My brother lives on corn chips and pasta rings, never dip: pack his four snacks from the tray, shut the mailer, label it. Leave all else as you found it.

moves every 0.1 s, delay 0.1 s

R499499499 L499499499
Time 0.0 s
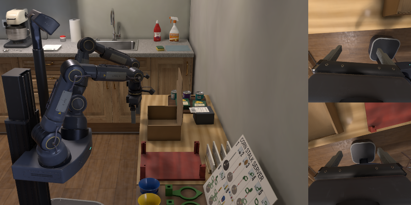C523 R478691650500600500486500401110e410617614 L471710762500600500486500401110e404617739

R499497499 L499496499
R499490499e500491500 L499489499e500491500
R499481499e500482500 L499481499e500482500
R499474499e500477500 L499475500e500477500
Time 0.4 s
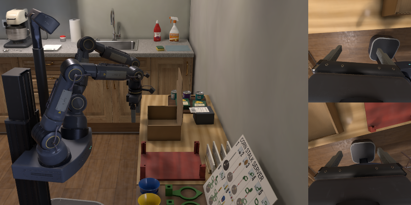C523 R478688650500600500486500401110e410616614 L471706762500600500486500401110e404616738

R499474499e500478500 L499474500e499478500
R499476500e500479500 L499475499e499478500
R499480500e501479500 L499479499e501479500
R499489499e501483501 L499488499e503483501
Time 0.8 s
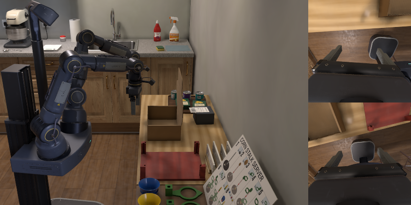C523 R478677650500600500486500401110e410606614 L471696762500600500486500401110e403606738

hold
hold
hold
hold
